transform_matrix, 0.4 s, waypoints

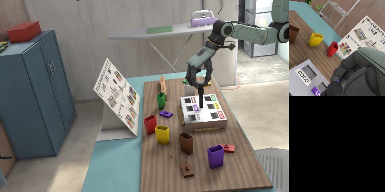R 398 330 185, 0 -1 -100, 78 62 -1, 30, tips 20 32 149, 31 80 150, 8 81 150, -14 51 68. Base. Camera 102 1487 724, 41 -80 -44, -91 -40 -12
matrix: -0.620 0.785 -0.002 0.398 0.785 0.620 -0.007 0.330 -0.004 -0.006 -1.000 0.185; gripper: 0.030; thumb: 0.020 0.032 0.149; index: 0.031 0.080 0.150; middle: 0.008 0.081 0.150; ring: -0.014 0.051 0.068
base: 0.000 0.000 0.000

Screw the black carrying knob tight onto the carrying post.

matrix: -0.169 0.986 0.002 0.398 0.986 0.169 -0.004 0.330 -0.005 0.002 -1.000 0.185; gripper: 0.016; thumb: 0.021 0.046 0.145; index: 0.029 0.071 0.148; middle: 0.008 0.075 0.148
